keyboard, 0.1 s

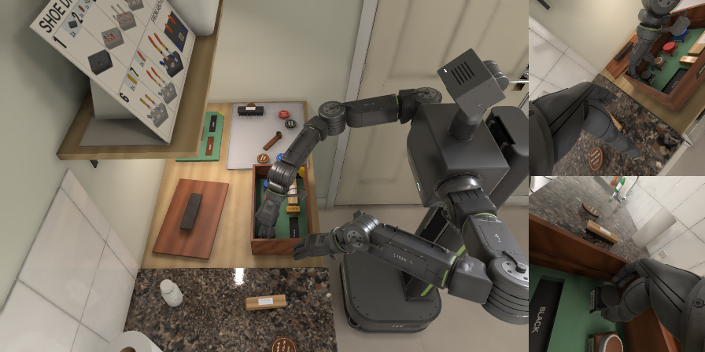R -16 1021 591, -5 99 -9, -50 -10 -86, 46, tips 12 10 104, 20 69 105, 5 68 106, -9 34 55, -18 33 50. L 113 898 446, 0 100 0, 97 0 -26, 81, tips 13 10 103, 18 -89 104, 3 -90 105, -11 -90 102, -24 -88 86. Base. Camera 1088, -2 78 63, 100 3 0

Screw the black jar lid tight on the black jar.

R> f1 x1 thumb 0 3 0 index 0 -3 0 middle 1 -2 0
